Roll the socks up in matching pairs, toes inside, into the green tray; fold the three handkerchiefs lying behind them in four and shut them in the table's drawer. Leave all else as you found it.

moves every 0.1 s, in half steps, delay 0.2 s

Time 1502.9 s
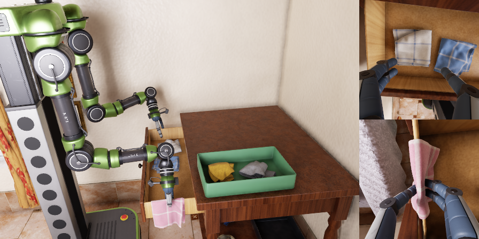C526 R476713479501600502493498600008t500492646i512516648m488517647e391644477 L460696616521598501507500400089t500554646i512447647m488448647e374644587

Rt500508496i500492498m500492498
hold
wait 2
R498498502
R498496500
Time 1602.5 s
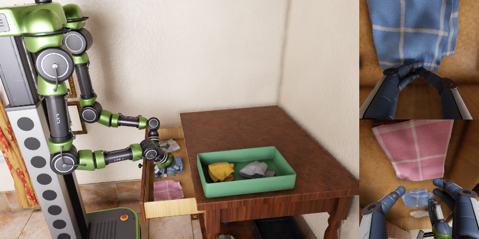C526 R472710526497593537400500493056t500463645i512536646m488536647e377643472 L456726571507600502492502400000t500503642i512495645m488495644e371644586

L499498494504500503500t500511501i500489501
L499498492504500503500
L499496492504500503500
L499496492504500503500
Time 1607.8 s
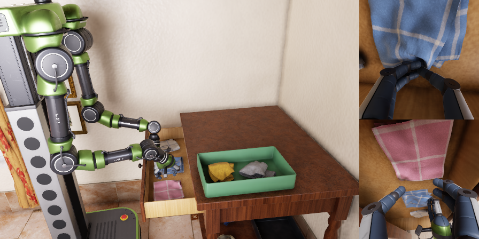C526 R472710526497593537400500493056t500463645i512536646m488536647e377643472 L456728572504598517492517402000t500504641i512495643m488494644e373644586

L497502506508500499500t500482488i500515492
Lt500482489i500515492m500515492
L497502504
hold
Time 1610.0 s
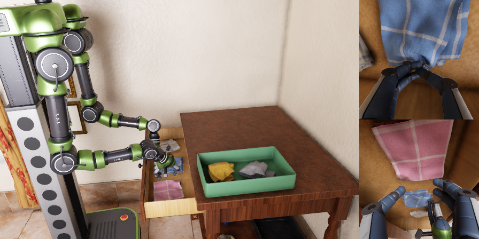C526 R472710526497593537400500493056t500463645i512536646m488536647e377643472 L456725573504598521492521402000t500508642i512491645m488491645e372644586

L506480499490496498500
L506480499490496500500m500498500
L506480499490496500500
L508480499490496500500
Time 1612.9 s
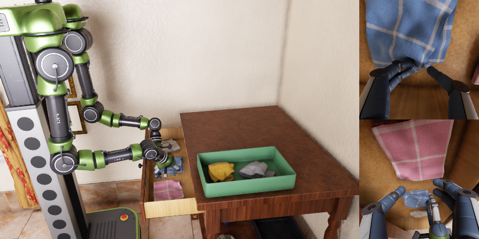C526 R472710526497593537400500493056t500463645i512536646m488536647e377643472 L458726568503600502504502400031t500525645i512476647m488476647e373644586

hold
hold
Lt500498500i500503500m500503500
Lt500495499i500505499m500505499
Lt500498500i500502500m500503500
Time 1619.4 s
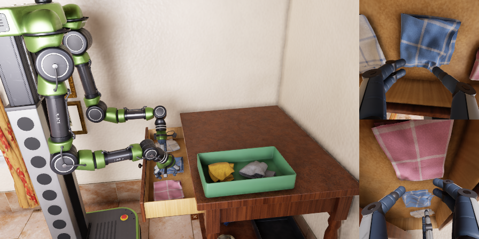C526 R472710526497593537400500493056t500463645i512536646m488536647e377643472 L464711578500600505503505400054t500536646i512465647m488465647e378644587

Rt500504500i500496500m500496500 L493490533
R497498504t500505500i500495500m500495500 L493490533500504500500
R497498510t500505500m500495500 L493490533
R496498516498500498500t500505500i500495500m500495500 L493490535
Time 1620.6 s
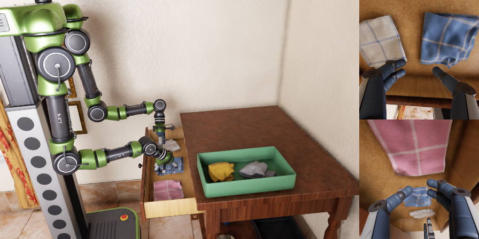C526 R470710533499594534400501494027t500479643i512524645m488523645e379644471 L462708594499600505499505400054t500536646i512465647m488465647e379644588

R492498539494502497500 L493496535t500496500i500504500m500504500
R492498539494502497500 L493498533502502502500t500495500i500505500m500505500
R492498539494502497500 L493498533502504502500t500495500i500505500m500505500
R490500539 L493500533t500496499
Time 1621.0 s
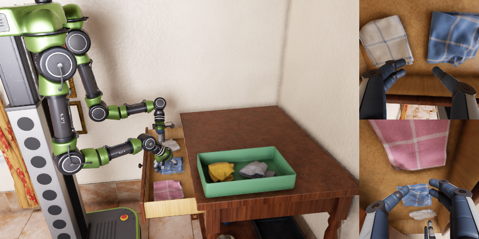C526 R469710539501595531400503495040t500471645i512528647m488528647e382644471 L461707599499600505497505400053t500536646i512465647m488465647e380644588

R490500537494502497500 L493498535502504500500t500488497i500509498m500510498
R490500537 L493498535502504500500t500496499i500503499m500503499
R492498537494502497500t500504500i500496500m500496500 L493498533504504501500t500502501i500500501m500499500
R490500537494502497500t500505500i500495500m500495500 L493500533i500497501m500497501
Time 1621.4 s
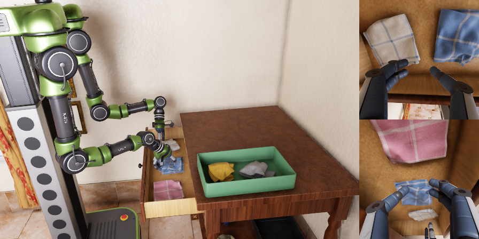C526 R468710545502596529400504496040t500471645i512528647m488528647e385644473 L460707605498600505495505400040t500528645i512471646m488471646e381644589

R490500537t500501500i500499500m500499500 L493500533504504503500
R490502537494500497500t500508498i500494499m500494499 L493500535
R490504537497500495500t500501500i500499500m500499500 L493500533502504502500
R489508535494500497500t500508498i500494498m500494498 L493500533502504500500
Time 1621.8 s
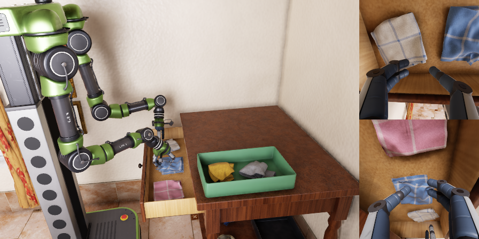C526 R467711550504597525400505497033t500475645i512525647m488524647e387644475 L459707610498600507493507400041t500530646i512471647m488471647e382644590

R489510535496502497500t500498501i500501500m500501500 L493500533502504500500
R489512535496502497500 L493500535502504500500
R487516534496502497500i500502501 L493500533502504500500
R487518532494502497500m500501501 L493500533502504500500
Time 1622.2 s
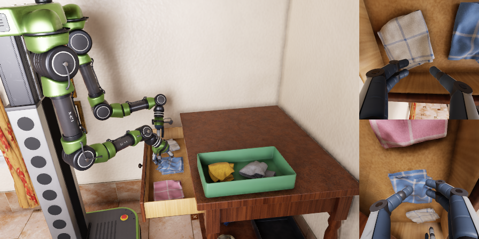C526 R466712556506597523400507497024t500480644i512521646m488521645e390644478 L458708616497600508491508401042t500530646i512471647m488471647e383644591

R487518532 L493502533504504503500
R485520532494500497500 L493502533504504503500
R485520532496500497500 L493502531
R485520530496502497500 L496502528502504500500
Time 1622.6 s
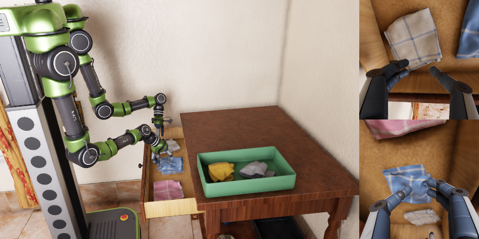C526 R464715561507598520400508498030t500476645i512523646m488523647e393644481 L457708621497600509489508401042t500530646i512471647m488471647e385643593

R486520526496502497500 L494502523
R488516524 L495502521502504500500
R489516521496500497500 L495502517
R491512517 L498500516
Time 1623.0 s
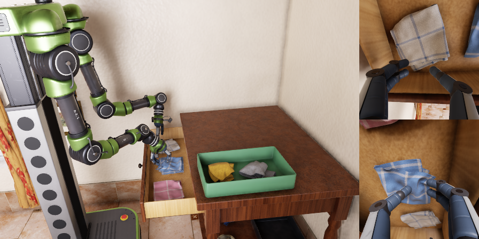C526 R462718566509598518400509498030t500476645i512523647m488523647e395644485 L456709626496599510487509401042t500530646i512471647m488471647e386643594

R494510513 L498500512
R495506507 L497500508
L497500504
hold
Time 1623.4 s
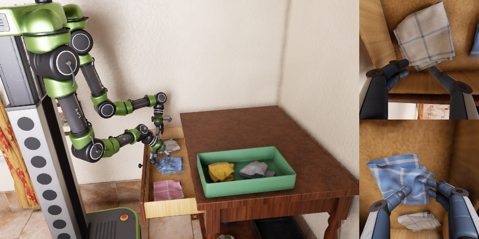C526 R461720569510598516401510498030t500476645i512523647m488523647e396644488 L456709629496599511486510401042t500530646i512471647m488471647e387643595

hold
hold
R500502500
R500506500
R500510498
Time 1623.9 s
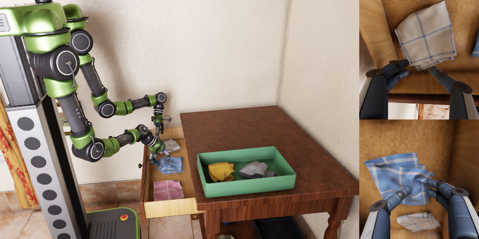C526 R461721570510598516401510498030t500476645i512523647m488523647e396644488 L456709629496599511486510401042t500530646i512471647m488471647e387643595

R500512498498502500500
R500514498
R500514498
R500514498
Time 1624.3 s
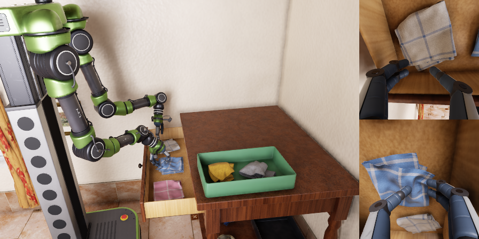C526 R461722570510598516401510498030t500476645i512523647m488523647e397643489 L456709629496599511486510401042t500530646i512471647m488471647e387643595

R500516498
R500514498
R500512498
hold
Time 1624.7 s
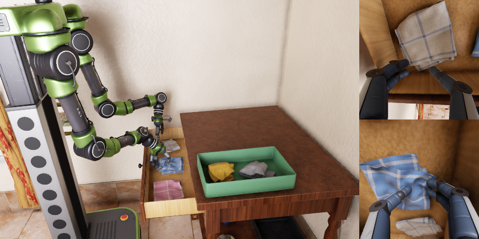C526 R461725570510598515401510499030t500476645i512523647m488523647e397643490 L456709629496599511486510401042t500530646i512471647m488471647e387643595

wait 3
R500500498
hold
hold
R498500498
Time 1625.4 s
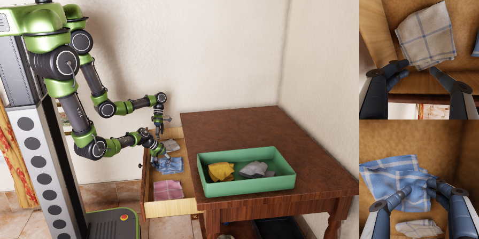C526 R461726570510598515401510499030t500476645i512523647m488523647e398643491 L456709629496599511486510401042t500530646i512471647m488471647e387643595

hold
hold
R498500500
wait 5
R501500496
R501500494
R502500490
R504500486
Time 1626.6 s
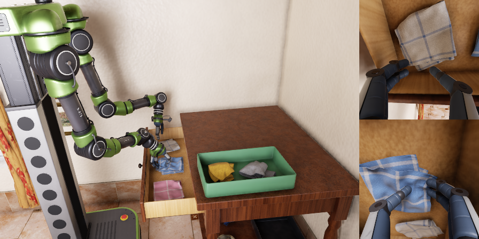C526 R461726570510598515401510499030t500476645i512523646m488523647e398643491 L456709629496599511486510401042t500530646i512471647m488471647e387643595

R504500484
R507500481
R509498481
R511498481
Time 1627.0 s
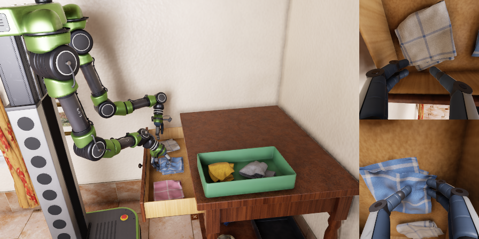C526 R462727568510598515401510499030t500476645i512523646m488523647e397643490 L456709629496599511486510401042t500530646i512471647m488471647e387643595

R511498481
R511498481
R511498483
R508498487
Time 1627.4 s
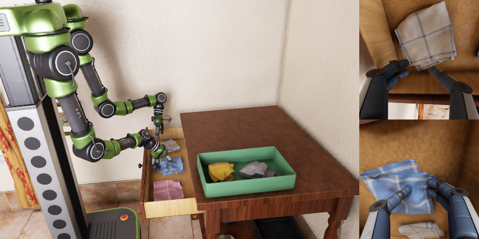C526 R464726565510598515401510499030t500476645i512523646m488523647e397643488 L456709629496599511486510401042t500530646i512471647m488471647e387643595

R508500489
hold
R503500494
hold
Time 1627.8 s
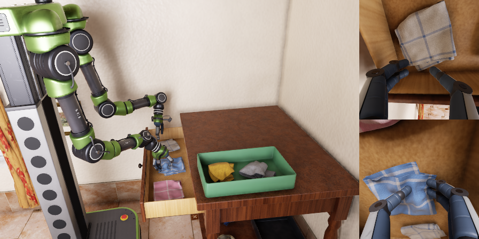C526 R465726563510598515401510499030t500476645i512523646m488523647e397644487 L456709629496599511486510401042t500530646i512471647m488471647e387643595

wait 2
R498492498
R498486498
R498480498
R498478500t500496500i500504500m500504500
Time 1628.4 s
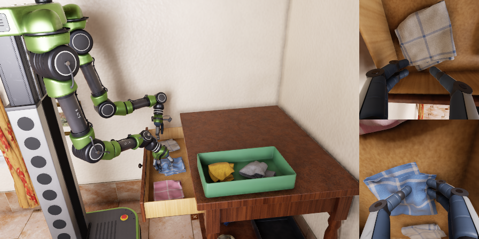C526 R465726563510598515401510499030t500476645i512523646m488523647e397644487 L456709629496599511486510401042t500530646i512471647m488471647e387643595

R498482500500504502500t500490500i500510500m500510500
R498488498497508504500
R498492498495516505500
R499494496493522505500
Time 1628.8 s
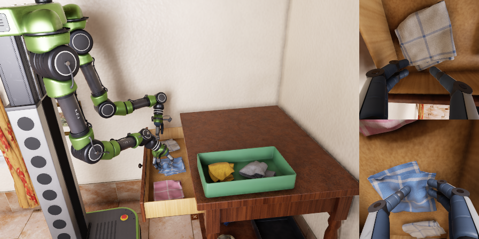C526 R465724563510598515401510499037t500472645i512526647m488526647e396644486 L456709629496599511486510401042t500530646i512471647m488471647e387643595

R497494495493528507500
R497496493491530509500
R497494495491532509500
R497494495491532509500
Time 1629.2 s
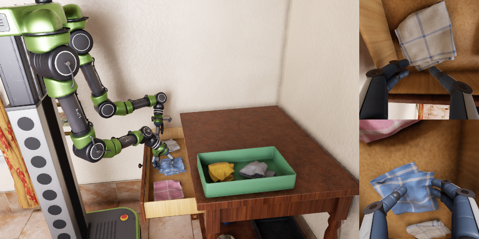C526 R465723562508599512401507509050t500466645i512533647m488533647e397643488 L456709629496599511486510401042t500530646i512471647m488471647e387643595

R495494493491534509500
R495496493490534511500
R495496493490534511500
R497494493490534511500
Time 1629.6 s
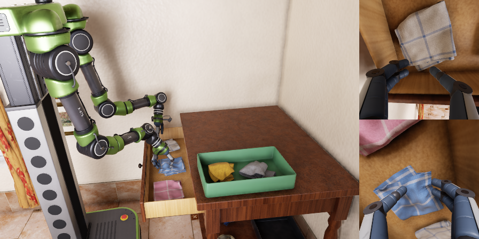C526 R465722562505600506403504525050t500466645i512533647m488533647e400642493 L456709629496599511486510401042t500530646i512471647m488471647e387643595

R497494493490534511500
R497494493491534509500
R497494493491532509500
R497496493491532509500
